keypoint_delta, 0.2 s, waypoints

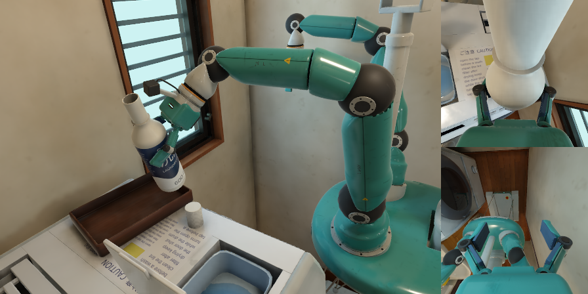R 263 316 1112, 0 100 0, 60 0 80, 96. L -182 265 551, -69 68 -23, -54 -29 79, 69. Camera 457, -4 44 90, 100 10 0

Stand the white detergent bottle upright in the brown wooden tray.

R500500500 L492508527496489494469469495
